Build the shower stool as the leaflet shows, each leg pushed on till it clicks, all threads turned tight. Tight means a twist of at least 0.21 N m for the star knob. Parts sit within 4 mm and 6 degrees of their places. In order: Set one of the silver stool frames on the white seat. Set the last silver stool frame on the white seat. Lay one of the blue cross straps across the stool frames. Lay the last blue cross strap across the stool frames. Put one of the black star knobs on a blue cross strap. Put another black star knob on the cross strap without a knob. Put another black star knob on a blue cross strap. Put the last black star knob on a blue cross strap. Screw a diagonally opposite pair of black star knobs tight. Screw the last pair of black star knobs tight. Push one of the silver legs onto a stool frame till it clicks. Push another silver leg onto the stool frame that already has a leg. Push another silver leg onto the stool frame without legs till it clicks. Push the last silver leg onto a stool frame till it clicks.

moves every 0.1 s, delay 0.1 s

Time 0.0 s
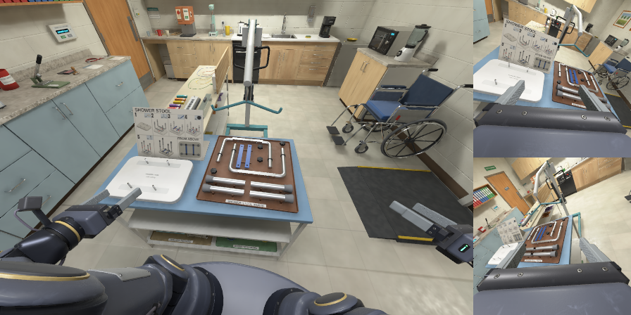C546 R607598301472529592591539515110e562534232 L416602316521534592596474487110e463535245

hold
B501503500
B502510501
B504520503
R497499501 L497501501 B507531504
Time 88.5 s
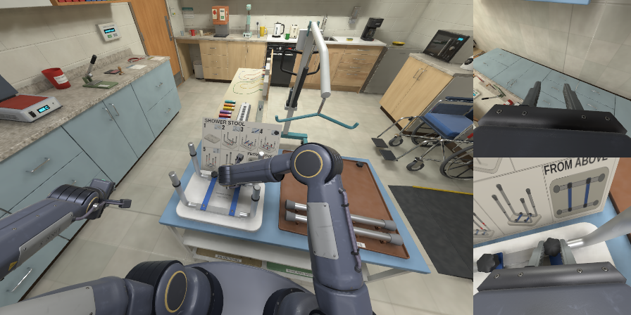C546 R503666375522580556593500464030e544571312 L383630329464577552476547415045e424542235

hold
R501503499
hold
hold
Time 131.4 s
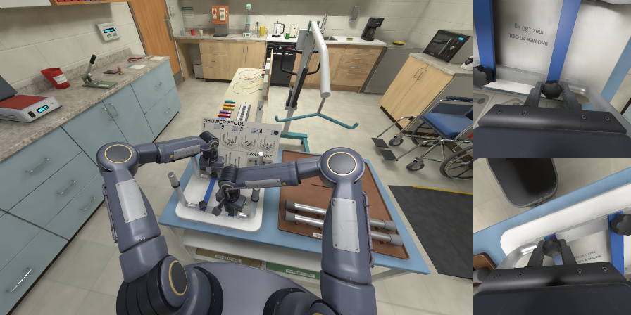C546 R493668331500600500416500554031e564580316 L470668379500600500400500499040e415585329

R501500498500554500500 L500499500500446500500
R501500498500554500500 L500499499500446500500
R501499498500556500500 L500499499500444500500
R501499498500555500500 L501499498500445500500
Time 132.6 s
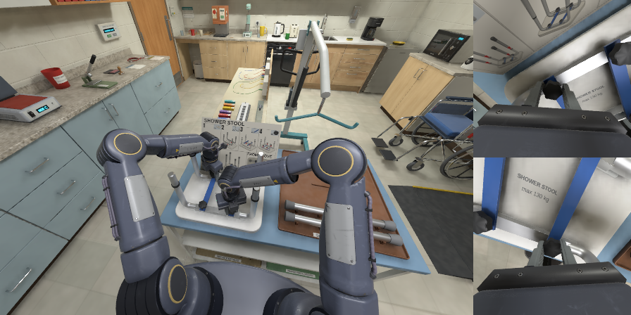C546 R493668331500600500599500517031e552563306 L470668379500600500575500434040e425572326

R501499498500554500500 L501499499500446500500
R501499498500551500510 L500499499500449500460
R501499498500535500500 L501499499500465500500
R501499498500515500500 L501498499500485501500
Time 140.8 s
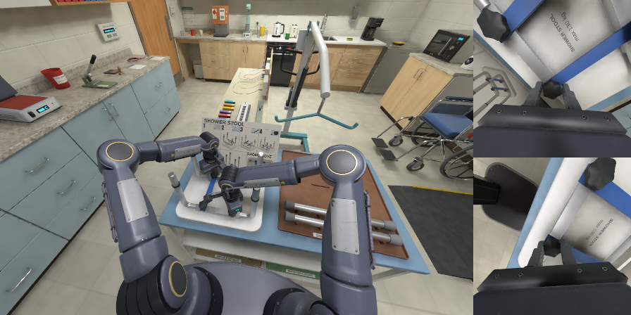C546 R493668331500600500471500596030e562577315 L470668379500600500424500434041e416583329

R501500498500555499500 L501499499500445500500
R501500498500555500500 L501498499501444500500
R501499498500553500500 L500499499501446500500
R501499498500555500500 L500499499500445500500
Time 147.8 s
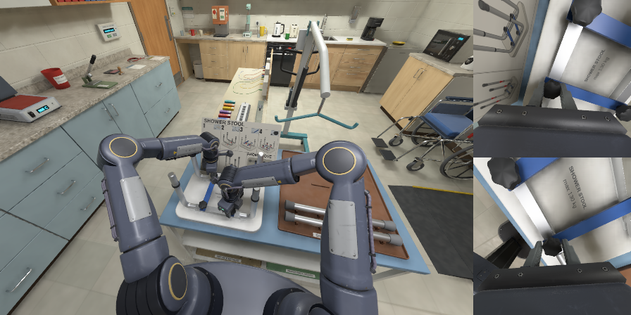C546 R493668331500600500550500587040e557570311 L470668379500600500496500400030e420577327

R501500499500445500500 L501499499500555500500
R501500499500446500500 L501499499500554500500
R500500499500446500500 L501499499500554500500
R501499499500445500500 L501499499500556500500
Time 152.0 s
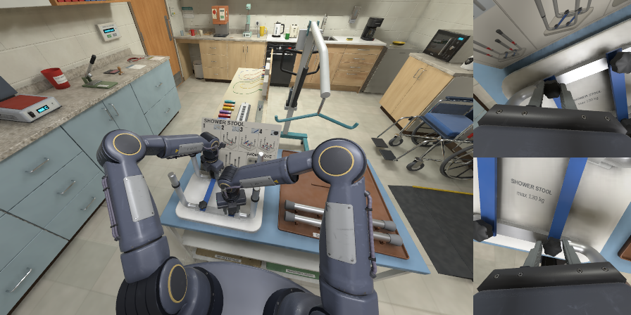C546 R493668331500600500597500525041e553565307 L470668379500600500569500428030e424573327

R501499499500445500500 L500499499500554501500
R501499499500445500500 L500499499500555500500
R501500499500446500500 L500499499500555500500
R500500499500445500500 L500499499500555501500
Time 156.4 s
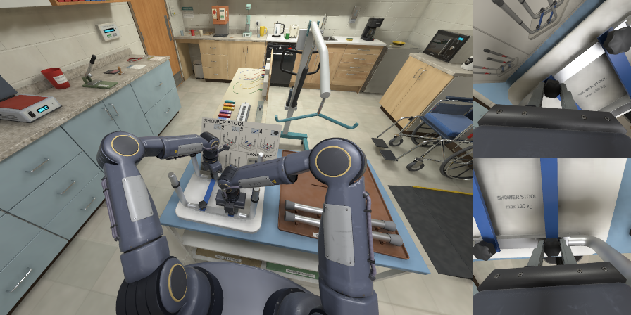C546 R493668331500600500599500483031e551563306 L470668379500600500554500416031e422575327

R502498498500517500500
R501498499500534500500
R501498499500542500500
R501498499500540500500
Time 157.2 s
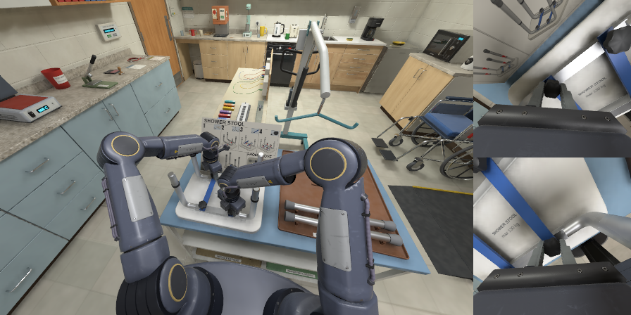C546 R493668331500600500571500430030e546559303 L470668379500600500553500415031e422575327

hold
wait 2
R501498499500502500515 L501499499501501500514
hold
hold
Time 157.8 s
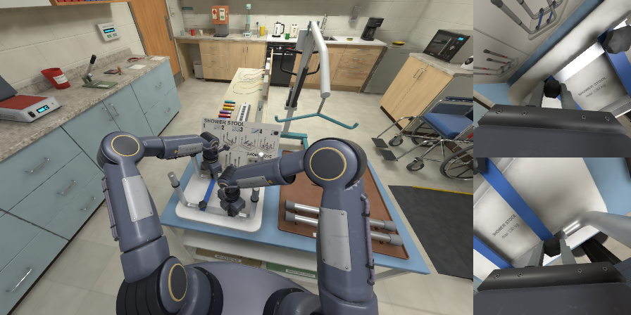C546 R493668331500600500570500429030e546559302 L470668379500600500553500415031e422575327

hold
hold
hold
hold
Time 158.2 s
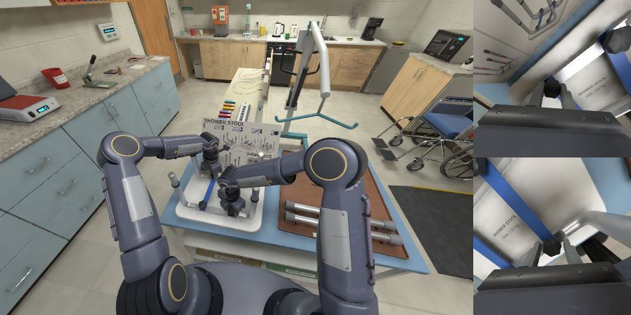C546 R493668331500600500569500428045e546559302 L470668379500600500553500415032e422575327

hold
hold
L500499499
R501493499 L500492499
R501481499 L500480499
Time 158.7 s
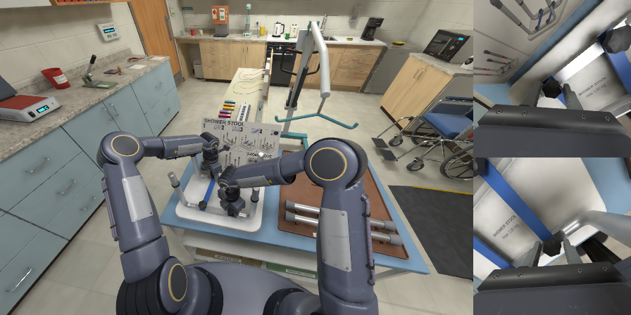C546 R493668331500600500569500428045e546559302 L470668379500600500553500415045e422575327

R501473499 L501473499
R501474498 L501473499
R501481499 L501480499
R500491499
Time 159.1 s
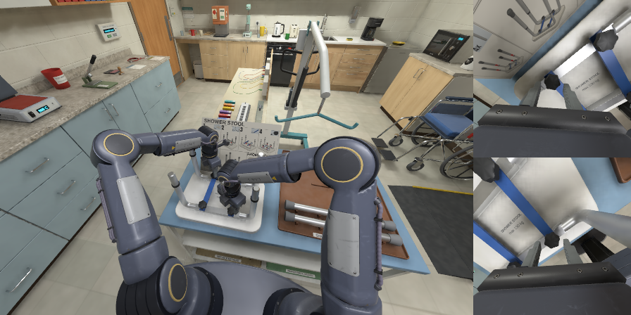C546 R493659331500600500569500428045e549555299 L470659379500600500553500415045e422571324

L501498499
hold
R501500499
hold
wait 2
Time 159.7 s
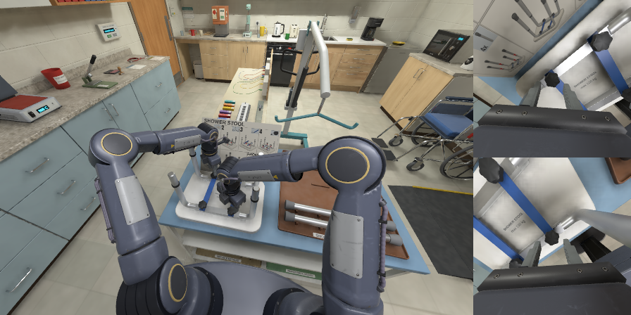C546 R493657331500600500569500428045e550555298 L470657379500600500553500415045e422570324

R501499499500481500500 L500499499500484500500
R501499501501465501500 L500499499500469500500
R503499510501471505500 L501499499500462500500
R505498521500483508500 L501499499500461500500
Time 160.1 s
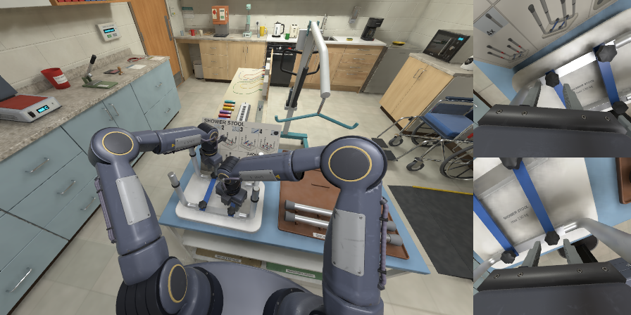C546 R493657332498600500588501452045e552556299 L470657379500600500575500434045e423569323

R507497530500489511500 L501499499500462500500
R508497535500488511500 L500498497500464500500
R509497540501486509500 L497496489501476498500
R510497545502485505500 L493493478502489496500
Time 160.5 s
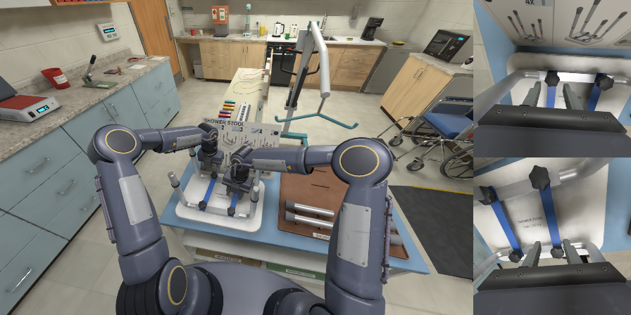C546 R496656345484599498594515470045e562562304 L470657378501600500598499481045e426566322

R509499545503485499500 L489490467503494495500
R508502544503486493500 L489489457503494494500
R506503536503488490500 L492491452501494496500
R506503527503491489500 L498495450499494499500
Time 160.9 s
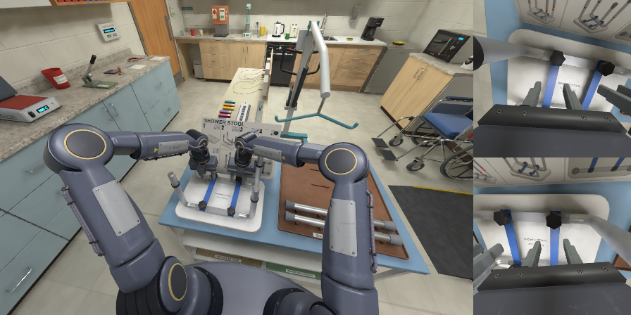C546 R500656364488599498599512490045e562572312 L465653364508600505599493491045e419557310

R506502520502494491500 L502503450497495503500
R504500512502493494500 L503509454496496506500
R503499506501479497500 L497510464497497506500
R502499501501464499500 L491507474498499504500
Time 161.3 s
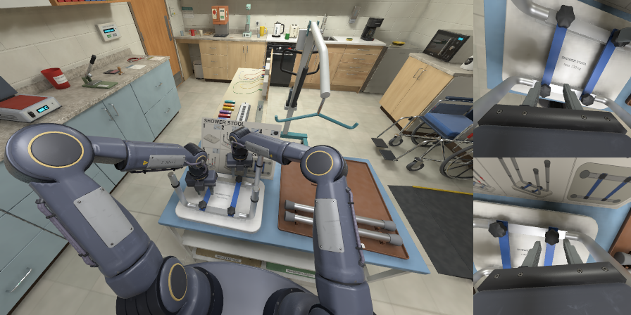C546 R502657372499600499600501504045e553578316 L465655344502600501600498498045e419550299

R500500499500456500500 L490503483
R500500499500454500500e502505502 L492501489499497501500
R501499499500453500500 L496500494500480500500
R501499499501454500500 L500499498500462500500
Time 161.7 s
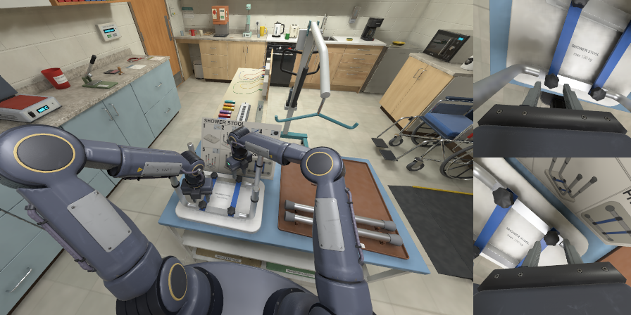C546 R502657373500600499577500563045e554580317 L461657338500600500600500504045e419548295

R501499499500453500500 L501499499500453500500
R500499499500452500500 L501499499500454500500
R500499498500453501500 L500499499500471500500
R501500498500456501500 L500499499
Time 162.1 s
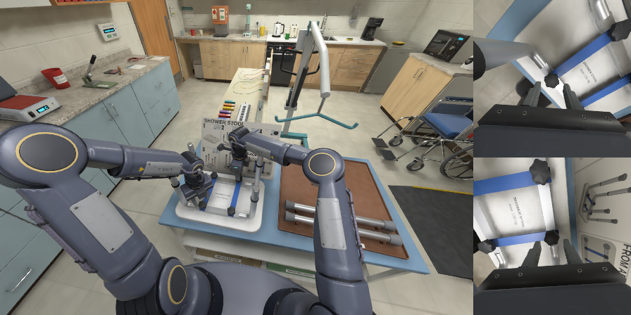C546 R502657373501600500519500598045e556583318 L461657338500600500578500562045e422546294

R501500499500473500500
R500499499500489500500
hold
R501499499
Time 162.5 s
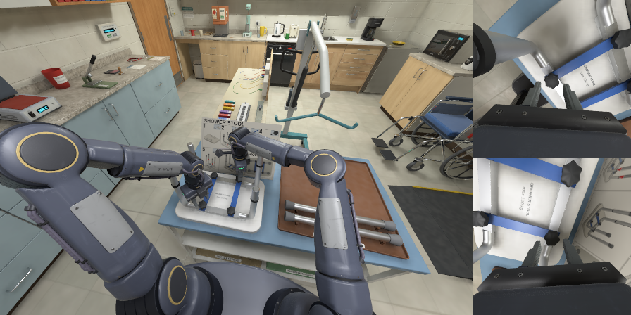C546 R502657372500600500486500599045e558585319 L461657338500600500576500565045e422546294

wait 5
R500499498
hold
hold
hold
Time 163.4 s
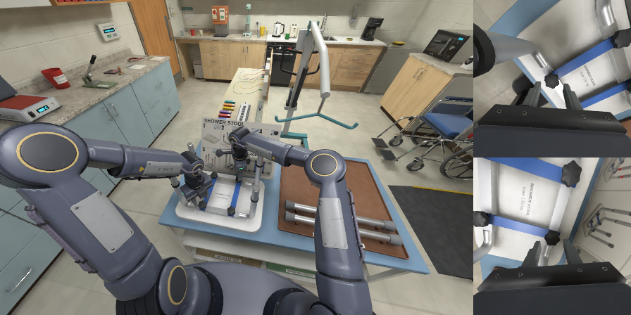C546 R502657372500600500486500599045e558585319 L461657338500600500576500565045e422546294

R501507499500500500495 L501507499500500500495
R501515498 L501515498
R501519498 L501519498
R502519499500500500460 L501519499
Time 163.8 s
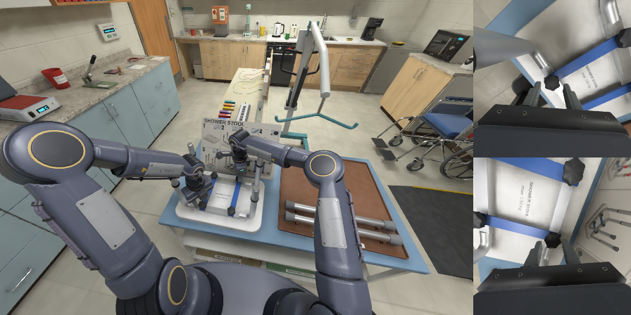C546 R502662372500600499486501599040e558587320 L461662338500600500576500564040e423548298

R502517499 L501517499
R501516497 L501514498
R501517497 L501508499
L501503500
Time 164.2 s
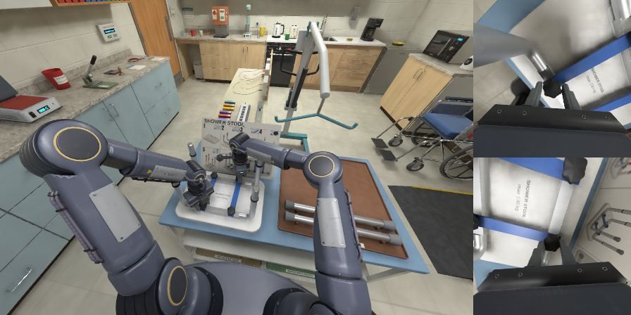C546 R502664373500600501486499599031e558588321 L461668338500600500576500565040e423550303

R502516497
R502515497499504499500
R502514497499522499500
R502513497499543499500 L500499499
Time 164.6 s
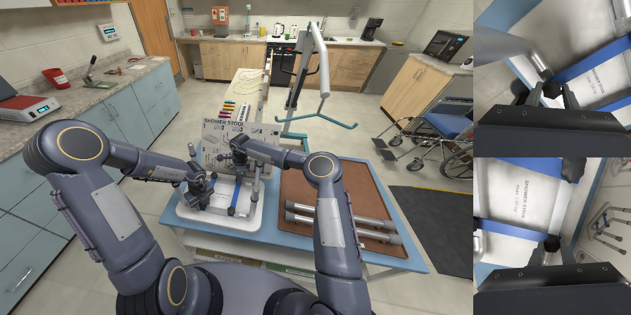C546 R502665373500600500493500600030e558588321 L461668338500600500576500565040e423551304

R501513498499553500500
R501513498499556500500
R502513498499555499500
R502513498499556499500e490494498
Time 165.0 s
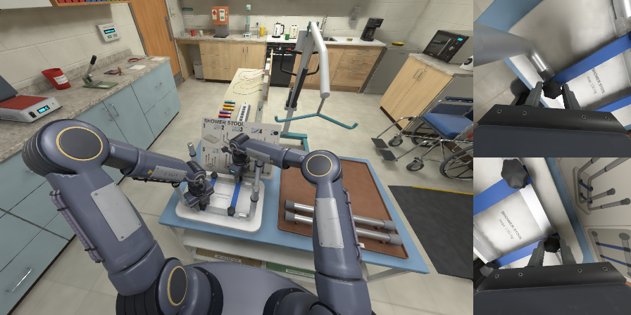C546 R502665373499600500563501578030e556586320 L461668338500600500576500565040e423550304

R502513498499556499500
R502512498500556499500
R502512499500556499500
R502512499499557500500
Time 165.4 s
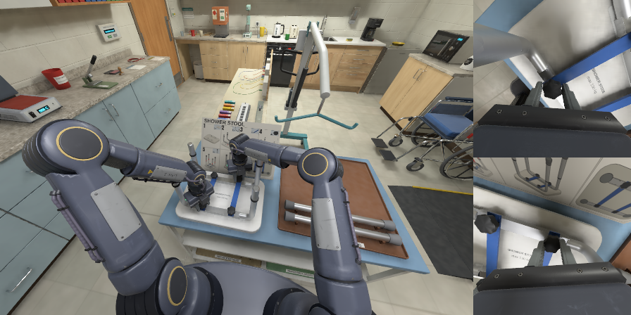C546 R502665373499600500600501498030e552581318 L461668338500600500576500565040e423550304

R502512499499556500500
R503512499499556499500
R503512499499557499500
R503512499500553500510e495501500 L500499500500500500460
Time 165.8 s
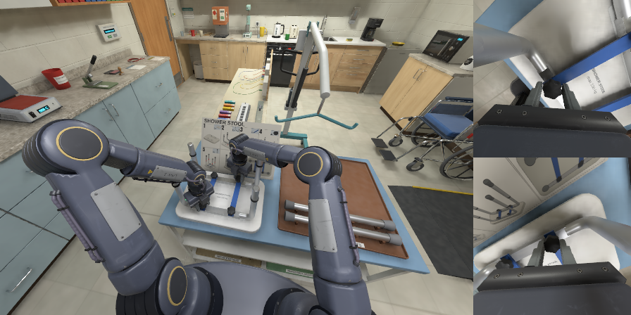C546 R502665373499600500574501433030e550579317 L461668338500600500576500565040e424550304

R503512498500536500500e499504502
R503512498499513499500 L501500500500503500500
R503512498499482499500 L501500500500523500500
R503512498499457499500 L501500500500544500500
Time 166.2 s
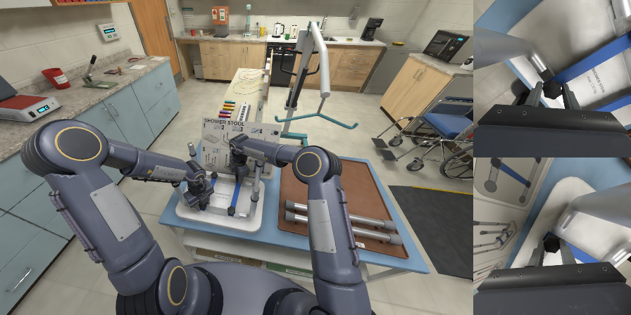C546 R502665373500600500544501410032e549577316 L461668338500600500580500560036e423550303

R501504499500446500500 L501499500501554500500
R500497499501444500500 L501499499501557500500
R501498498501444500500 L501499499500556500500
R501499499500443500500 L501499499500557500500
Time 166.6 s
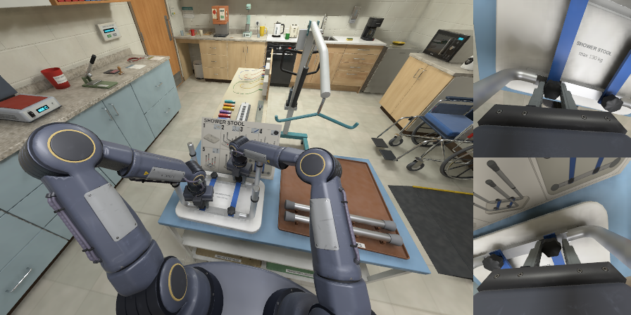C546 R502668372500600500597500477040e553582318 L461668337500600500597500477030e418553304

R501499499500444501500 L502499499500557500500
R501499499500443501500 L502499499500557500500
R501500498500444500500 L502499499500556500500
R501500499500443500500e502507503 L502499499500557500500
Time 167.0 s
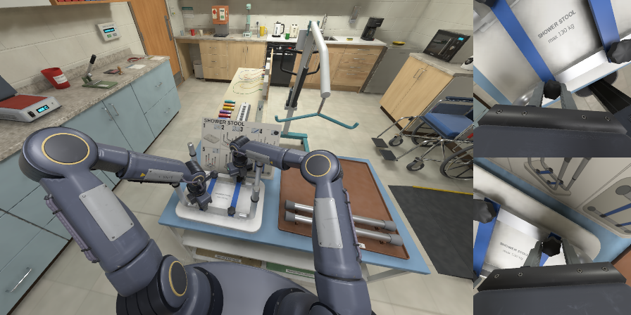C546 R502668372500600500588500548040e556585319 L461668338500600500557500418030e415555304

R500499499500444500500 L502499499500556500500
R501499499500443500500 L502499499500558500500
R501500499500444500500 L502498499500557500500
R501500499500443500500 L502498498500557500500e486514504
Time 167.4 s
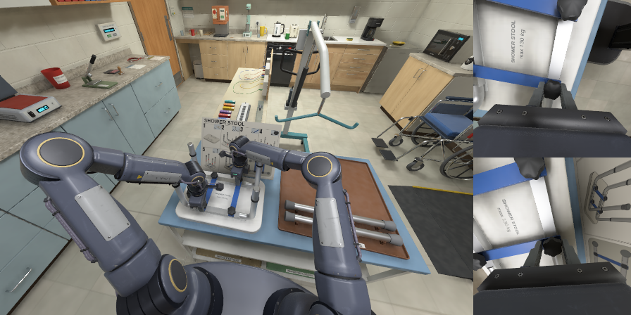C546 R502668372500600500525500597040e558588320 L461668338500600500479500402030e411559305

R500500499500443500500 L502498498500557500500
R501500498500443500500 L501498499499557500500
R501500498500443500500 L501498499499557500500
R501499499500444500500 L501498499500555500500
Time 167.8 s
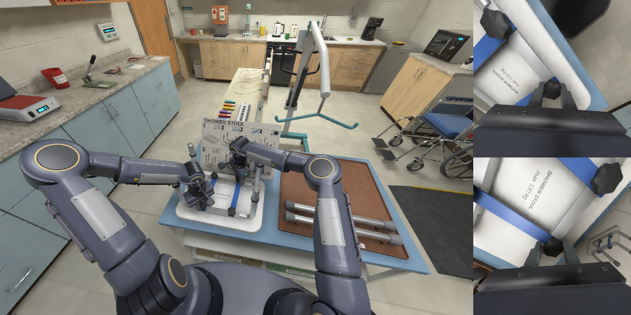C546 R502668372501600500445500584040e560592321 L461668338500600500413500450030e405565306

R501499499500444500500 L501498498500556500500
R501500499500448500460 L500498498500552501510
R500500499500464500500 L500498498500537501500
R500499499500487500500 L500498498500513500500
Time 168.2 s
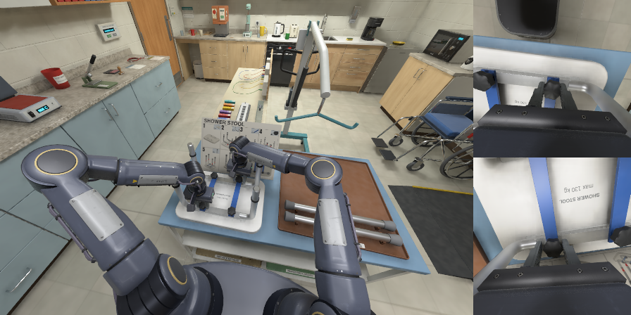C546 R502668372500600500402500522040e561595322 L461668337500600500403500524031e401570307

R501499499500518500500 L500499499500482500500
R501499499500543500500 L501500499500457500500e506494500
R501499499500555500500 L501499499500445500500
R500499499500557500500 L500499499500443500500
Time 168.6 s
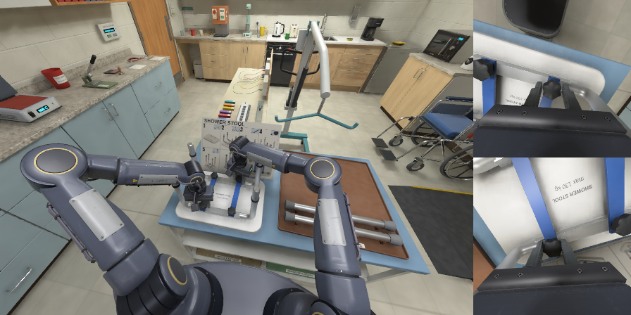C546 R502668372501600500415501553031e561595322 L461668338500600500400500491040e402568307

R501499499501557500500 L501499499500443500500
R501499499501556500500 L501500499500444500500
R502499499500556500500 L501499499500444500500
R502499498500556500500 L501499499500444500500
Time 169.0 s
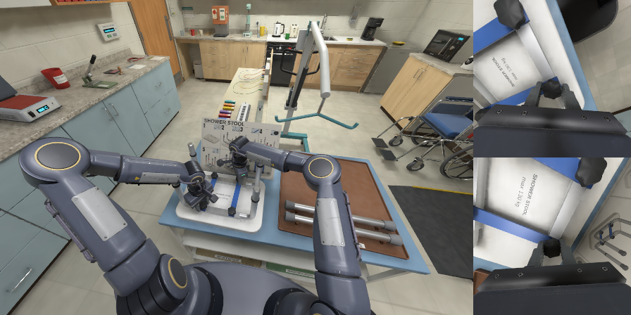C546 R502668372500600500482500598030e559592321 L461668338500600500440500420040e406563306

R502499498500557500500 L501499499500443500500
R501499498500556500500 L501499499500444500500
R501499498500557500500 L500499499501443500500
R501499498500557500500e492489496 L500499499500443500500
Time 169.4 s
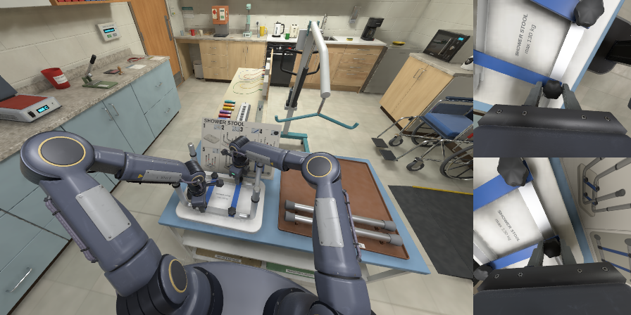C546 R502668372500600500560500580030e558589321 L461668338500600500518500402040e411558305

R501499498500557500500 L501499499500443500500
R501499498500556500500 L501499499500444500500
R501499498500557500500 L501499498500443500500e509495500
R501498498500556500500 L500499498500444501500
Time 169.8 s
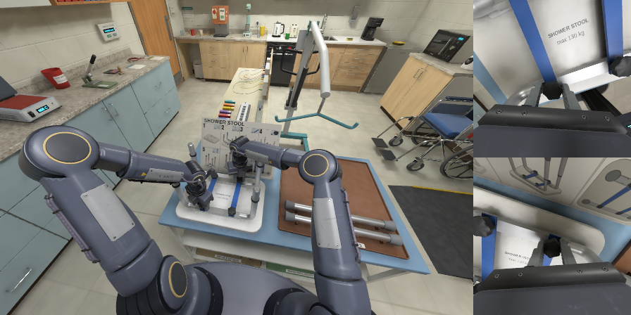C546 R502668372500600500600500500030e554584319 L461668338500600500590500455040e417554304

R501498498500558500500 L500499499500443501500
R500498498500558500500 L501499499500443500500
R500498498500556500500 L501499499500444500500
R500498498500552500510 L501499499501447500460
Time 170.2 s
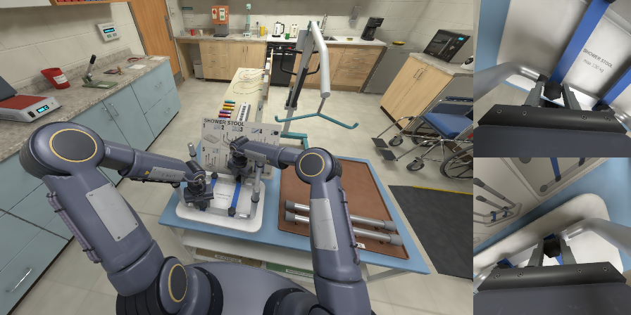C546 R502668372500600500574500433030e552581318 L461668338500600500596500526040e420552303

R500498498500535500500 L501499499501465500500
R500498498500517500500 L501499498500484500500
hold
L500500499500499500500
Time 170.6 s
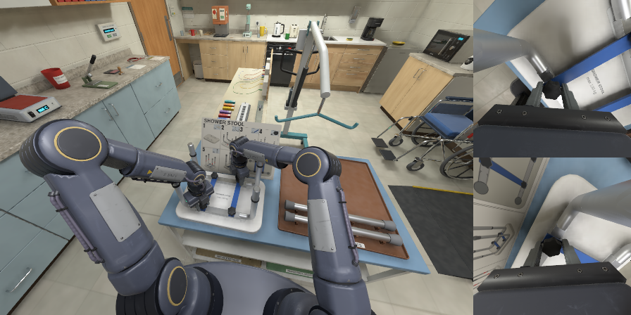C546 R502668372500600500539500408040e549579317 L461668338500600500576500565031e424550302

hold
hold
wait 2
R501499499500477500500 L500500499500523500500
R501499499500454500500 L500500499500546501500
